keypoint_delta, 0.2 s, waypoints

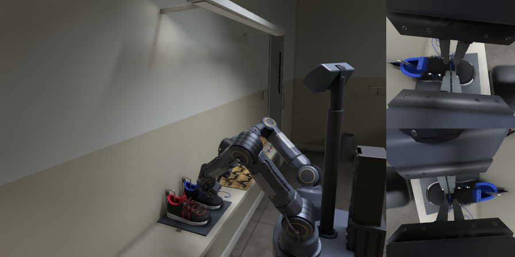R 82 592 1250, -34 94 8, -83 -34 45, 12. L 58 615 1221, 7 73 68, 83 34 -45, 2. Base. Camera 719, -1 23 97, 100 4 0

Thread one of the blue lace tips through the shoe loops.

R493500492506502513506501513 L493503496503491509510494505 B500500500
